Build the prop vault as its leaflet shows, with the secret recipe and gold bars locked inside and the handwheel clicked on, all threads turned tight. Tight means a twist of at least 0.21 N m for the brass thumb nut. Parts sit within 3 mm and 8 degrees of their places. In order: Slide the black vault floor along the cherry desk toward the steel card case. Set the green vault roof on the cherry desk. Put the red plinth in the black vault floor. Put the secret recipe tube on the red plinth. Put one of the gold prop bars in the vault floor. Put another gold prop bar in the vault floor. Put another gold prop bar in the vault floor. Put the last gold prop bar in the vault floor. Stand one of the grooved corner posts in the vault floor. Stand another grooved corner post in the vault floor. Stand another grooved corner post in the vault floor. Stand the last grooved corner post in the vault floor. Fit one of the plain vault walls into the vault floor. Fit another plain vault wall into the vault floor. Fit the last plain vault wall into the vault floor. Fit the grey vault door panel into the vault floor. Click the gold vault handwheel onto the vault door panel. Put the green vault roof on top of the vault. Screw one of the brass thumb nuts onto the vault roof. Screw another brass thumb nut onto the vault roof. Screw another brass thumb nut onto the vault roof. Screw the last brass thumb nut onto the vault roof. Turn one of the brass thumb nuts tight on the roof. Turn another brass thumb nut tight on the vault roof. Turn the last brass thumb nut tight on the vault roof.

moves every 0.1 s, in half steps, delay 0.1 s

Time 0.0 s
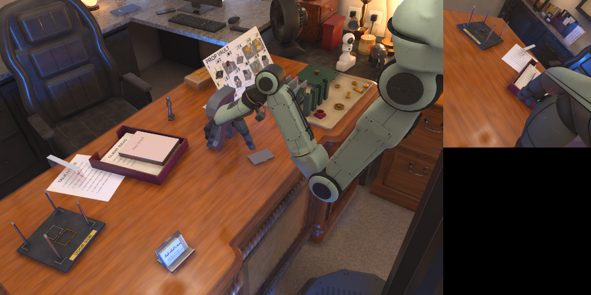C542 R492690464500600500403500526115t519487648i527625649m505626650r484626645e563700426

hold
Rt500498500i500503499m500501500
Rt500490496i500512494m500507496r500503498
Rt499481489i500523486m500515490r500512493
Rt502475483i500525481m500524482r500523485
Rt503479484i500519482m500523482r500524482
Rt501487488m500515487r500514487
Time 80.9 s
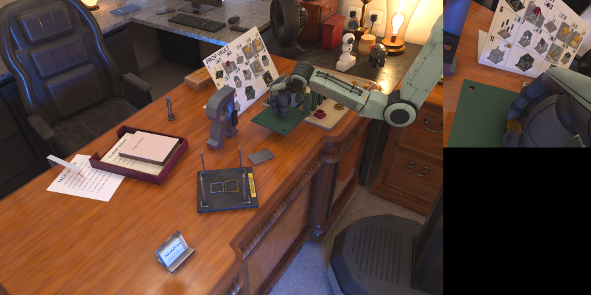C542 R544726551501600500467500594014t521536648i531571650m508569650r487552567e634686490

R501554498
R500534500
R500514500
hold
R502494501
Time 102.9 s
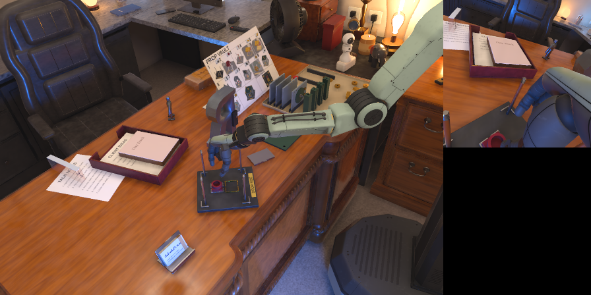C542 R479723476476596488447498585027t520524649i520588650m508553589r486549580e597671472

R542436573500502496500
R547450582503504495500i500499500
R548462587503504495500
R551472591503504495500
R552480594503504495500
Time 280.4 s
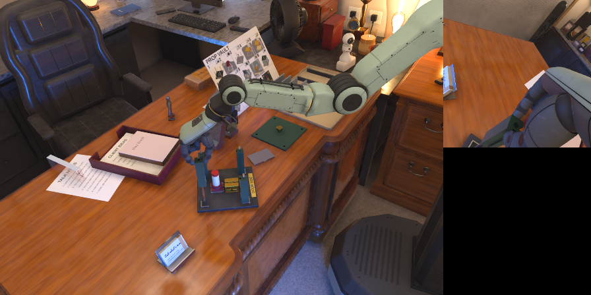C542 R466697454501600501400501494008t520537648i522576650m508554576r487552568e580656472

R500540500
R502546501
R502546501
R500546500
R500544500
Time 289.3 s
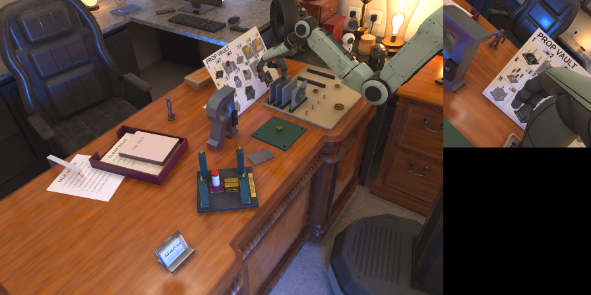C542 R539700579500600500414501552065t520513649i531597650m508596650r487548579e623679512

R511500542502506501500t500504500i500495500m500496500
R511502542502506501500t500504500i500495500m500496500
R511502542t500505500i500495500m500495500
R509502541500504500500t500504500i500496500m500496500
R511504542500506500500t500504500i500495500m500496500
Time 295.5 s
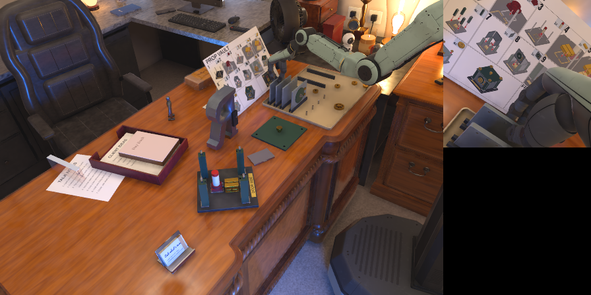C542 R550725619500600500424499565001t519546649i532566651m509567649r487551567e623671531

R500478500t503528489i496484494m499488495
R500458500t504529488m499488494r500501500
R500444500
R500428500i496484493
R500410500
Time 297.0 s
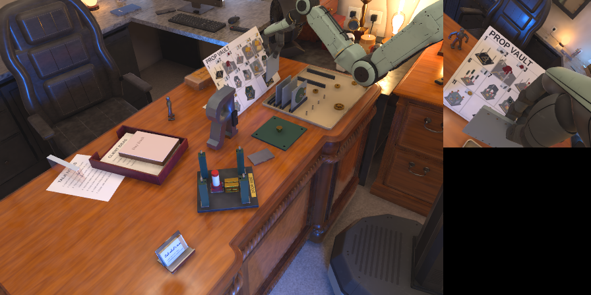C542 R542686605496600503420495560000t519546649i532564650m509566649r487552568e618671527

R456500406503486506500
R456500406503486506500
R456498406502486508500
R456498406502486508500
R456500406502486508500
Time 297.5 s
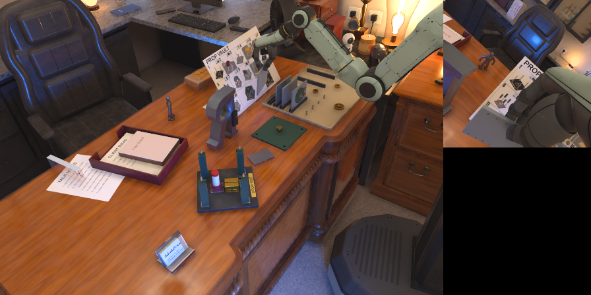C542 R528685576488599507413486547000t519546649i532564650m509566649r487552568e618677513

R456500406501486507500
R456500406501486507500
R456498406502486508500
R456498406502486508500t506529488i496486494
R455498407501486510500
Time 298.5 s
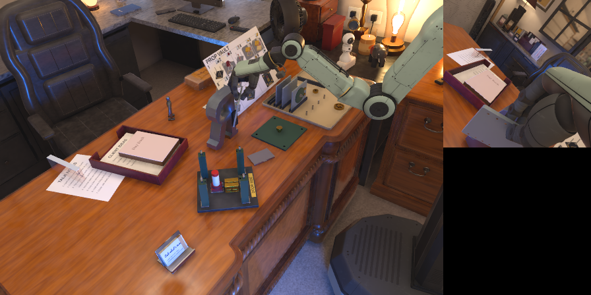C542 R502686525473596507407472522000t520546649i532564650m509566649r487552568e617681494

R456498408500486509500
R456498408500486509500
R457498407500486509500
R456498406499486511500
R455498407499486511500
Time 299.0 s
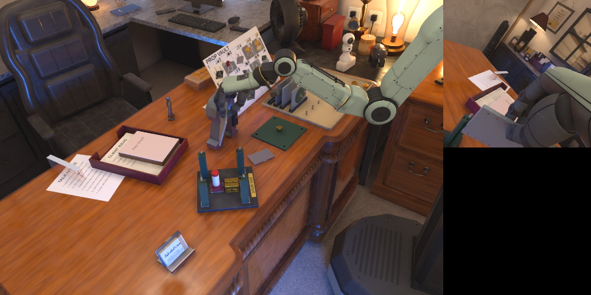C542 R489686499465594504407465510000t520546649i532564650m509566649r487552568e614680487

R457500411500488509500
R461504417500488509500
R468514433498490508500
R477526454499492506500
R487534473
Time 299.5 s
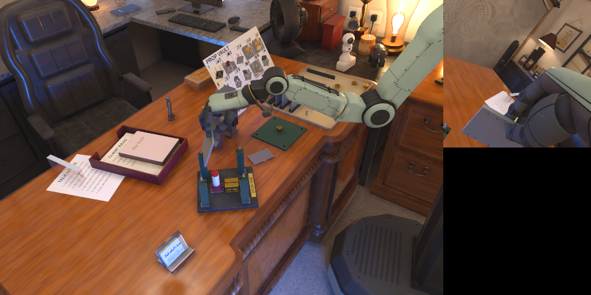C542 R477687476458591499409458500000t520546649i532564650m509566649r487552568e609678481

R495532488499498502500
R499524497
R500510500t506529488m498487493
hold
hold
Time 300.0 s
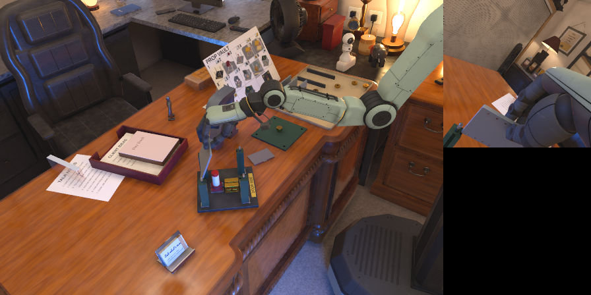C542 R475694472457590498410457497000t520546649i532564650m509566649r487552568e609679480

R499504502497506501500
R499508502495512502500
R500508500497510501500
R502506501
R506504501
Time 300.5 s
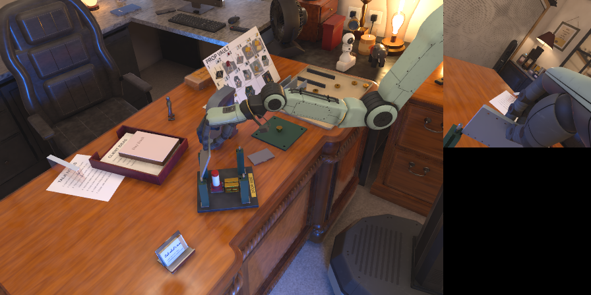C542 R474696472457590499410457504000t520546649i532564650m509566649r487552568e610679479

R509504500
R511502501
R511502501
R506502501
hold
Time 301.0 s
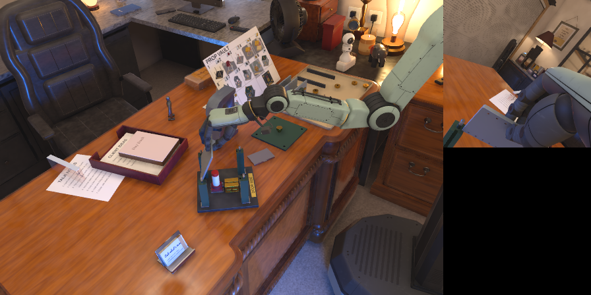C542 R476697472456590499410457504000t520546649i532564650m509566649r487552568e612680479

hold
R502500501
R502502501499500497500
R494498499500500491500
R485494499501500485500
R479496498502500479500
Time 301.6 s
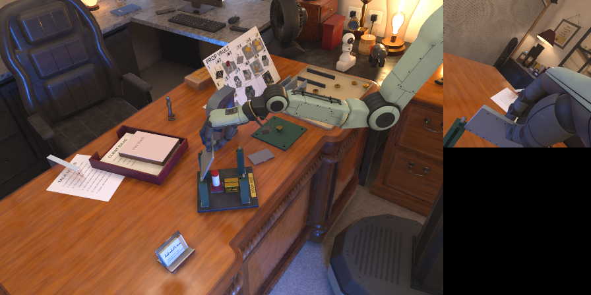C542 R476698472459591499409459504000t520546649i532564650m509566649r487552568e611679479

R478496499502500476500
R476498498502500476500t507529488
R473500499501500473500
R472502496501500473500
R472504496502500476500
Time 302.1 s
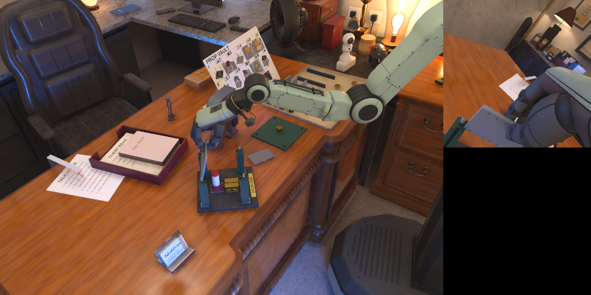C542 R471697472480598500402480504000t520546649i532564650m509566649r487552568e595670479

R476504498502500479500
R479500498502500480500
R488496498501500489500
hold
R502496501
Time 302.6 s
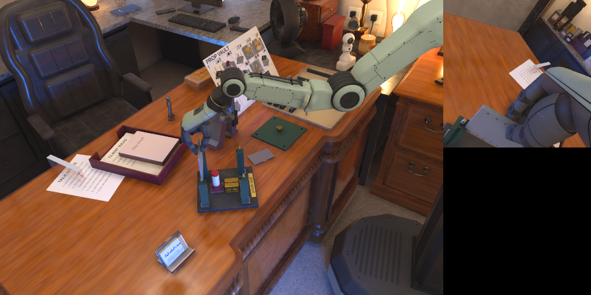C542 R466698471499600501400499503000t520546649i532564650m509566649r487552568e581658478

R501496503
hold
hold
R497510501499502497500
R496522503
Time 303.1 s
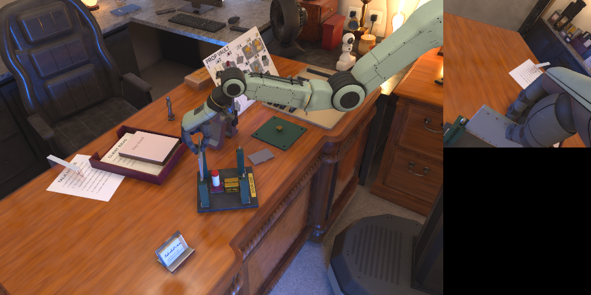C542 R466698472498600501400498503000t520546649i532564650m509566649r487552568e581658478

R497532501499500497500
R500540500
R502548501
R502552501
R502552501
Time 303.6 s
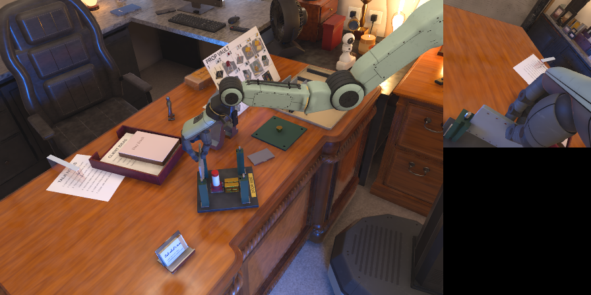C542 R465708472501600500400501504000t520546649i532564650m509566649r487552568e581657478

R500550500
R500540500
R500526500
R502518501
R502512501
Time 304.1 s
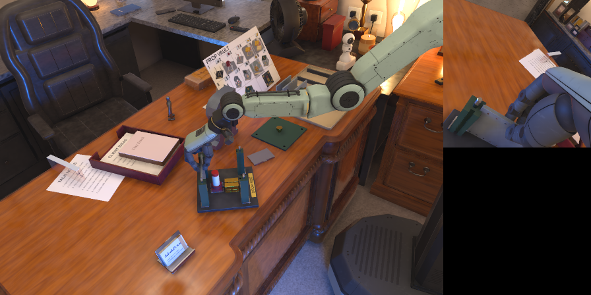C542 R465720472501600500400501504000t520546649i532564650m509566649r487552568e581658478

R500506500
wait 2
R502500501t506522491i496489495m498490495
Rt502508498i499496499m499497499
Rt500499500i501500500m501500500
Ri501500500m501500500
Rt500499500i500501500m500501500
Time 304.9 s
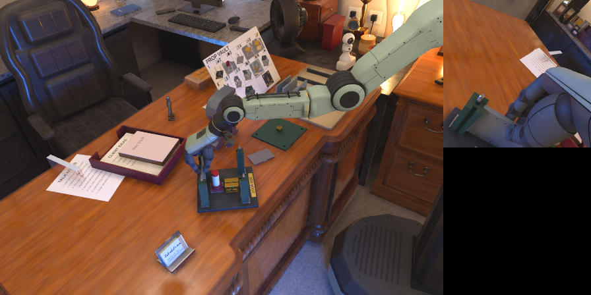C542 R465722472500600500400500504002t520545649i533565651m509567650r487552568e581658478

hold
Rt500498499i499503499m500503499
R500500500t500494499i499508499m500507499r500499503
Ri499507499r500499506
Rt500497500i499504500m499503501r500499506
R499498497m499499501r500499507
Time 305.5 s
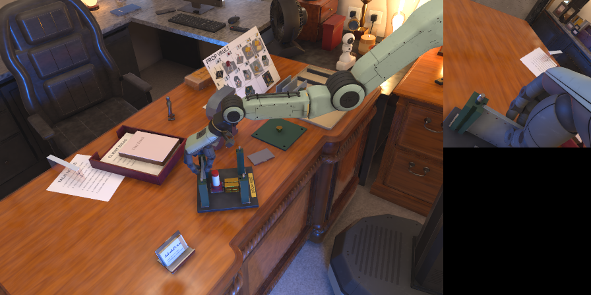C542 R465722472500600500400500504014t520539648i532572650m509574649r487551570e581658478

R499486497t500501500r500499505
R500474500r500498505
R502470501
R504470505
R511466513500502500500
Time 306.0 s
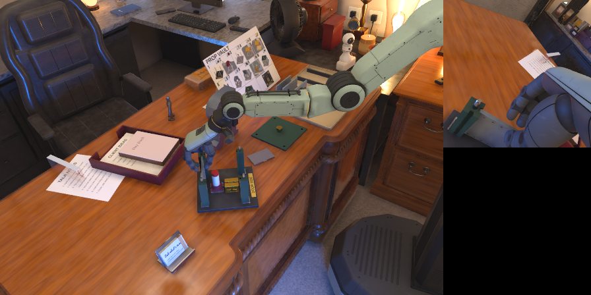C542 R465718472500600500400500504014t520539648i531573650m508573650r487548579e581658478

R523464524500504500500
R540474540498506499500
R555486554498508499500
R568496568498510499500
R573500571498512499500
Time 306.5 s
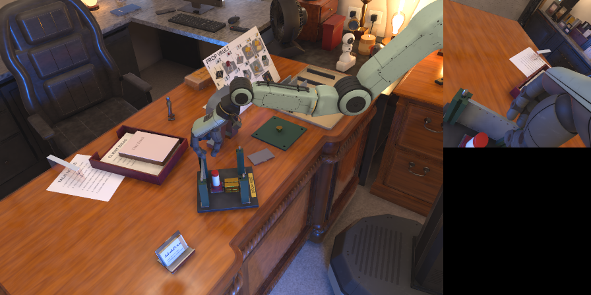C542 R474710480500600500400500508014t520539648i531573650m508573650r487548579e590666482

R575502572498512499500
R574502574496512498500
R576502575496512498500
R576502575499512497500
R575504577499512497500
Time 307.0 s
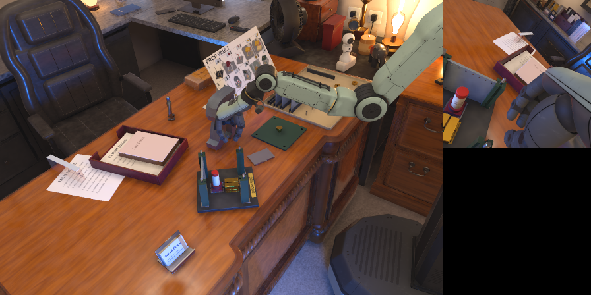C542 R494710499499600497402499520014t520539648i531573650m508573650r487548579e607677488

R571502579498512499500
R568502580498512499500
R567502582498512499500
R565502583498512499500
R561502585498512499500
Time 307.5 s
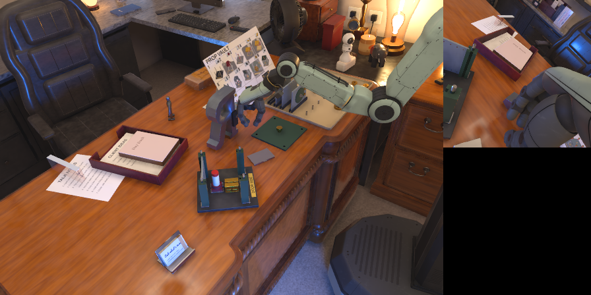C542 R514710520498600495405499531014t520539648i531573650m508573650r487548579e622683492

R557502588498512499500
R555500591498512499500
R553500592498512499500
R548500592498512499500
R544500594498512499500
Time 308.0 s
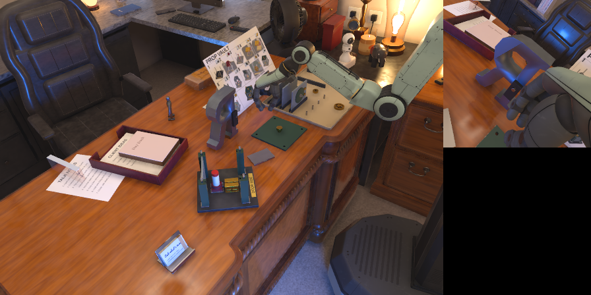C542 R530710544497600493409500541014t520539648i531573650m508573650r487548579e629685498

R542500595500512500500
R539502596499512502500
R536500597499512502500
R535498599500512500500
R534500598500512500500i500501500m500501500
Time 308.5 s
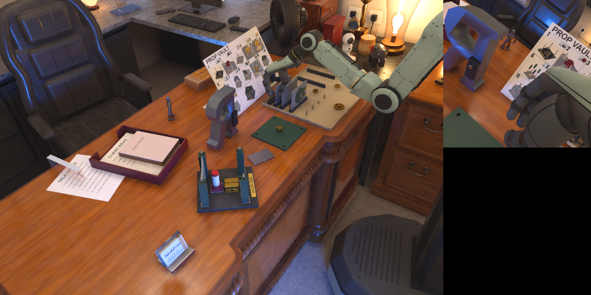C542 R541710568495599491413500550014t520539648i531573650m508573650r487548579e630683507

R532500597499512502500
R534500598499512502500
R534500598500512500500
R535500596500512500500
R530504584499512502500
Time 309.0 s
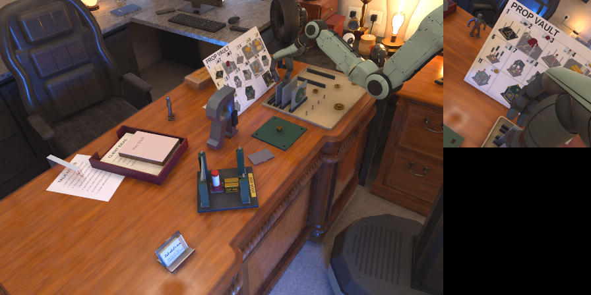C542 R551710597493599490420500560015t520539648i531574650m508574650r487548579e628678520

R524510570500508500500
R515514544502506501500
R507518520
R503514506
hold
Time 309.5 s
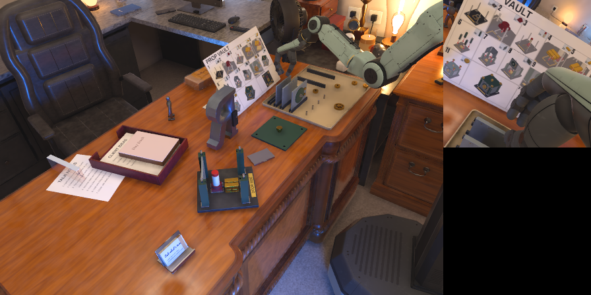C542 R557714613491599490424500566015t520539648i531574650m508574650r487548579e629673529

hold
hold
hold
R498500499
hold
hold
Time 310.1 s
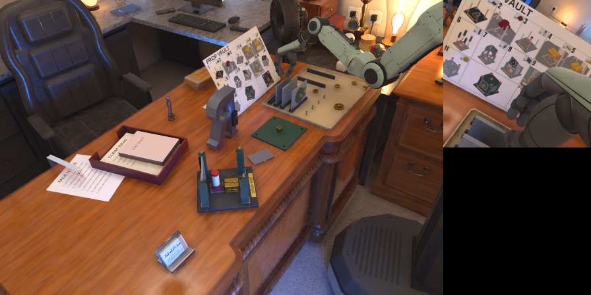C542 R557714614491599490425500566015t520539648i531574650m508574650r487548579e629674529

R498500499
hold
hold
R498512499
R496528498
R498538499498498499500
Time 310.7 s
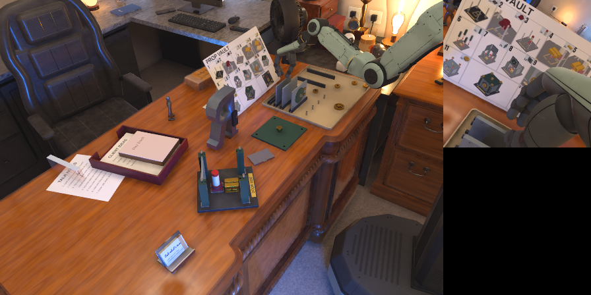C542 R556716613491599490425500566015t520539648i531574650m508574650r487548579e629674529

R499538502
R501532503
R500524500
R501512498
hold
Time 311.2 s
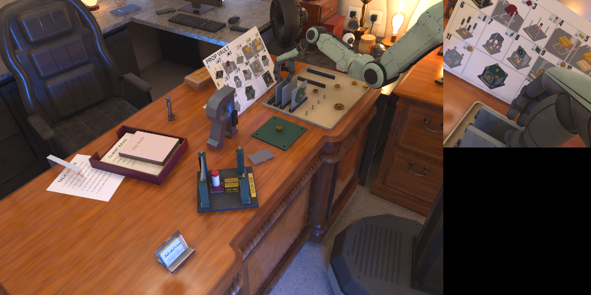C542 R556725614492599489424501565015t520539648i531574650m508574650r487548579e629674529

hold
Ri500498500m500498500
Rt500504500i500495500m500495500
Rm500495500
Ri500495500m500495500
Rt500503500i500495500m500495500
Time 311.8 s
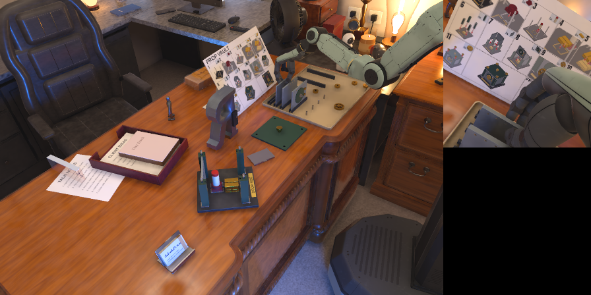C542 R556725613492599490424500565007t520542648i531569650m508569650r487548579e629674528

Rt500503500i499495500m500495500
Rt500501501i499494500m500494500
Rt500503499i499498499m500498499
Rt501509496i499498498m499497497r500500497
Rt501515495i499497498m499497497r500500496
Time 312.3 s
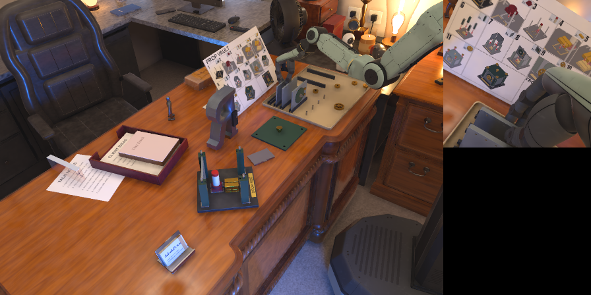C542 R556725613492599490424500565003t520542649i531564650m509565650r487548579e629674528

Rt501513496i499496498m499496497
Ri499494498m500494497r500500497
Rr500500497
Rr500500497
Rr500501497
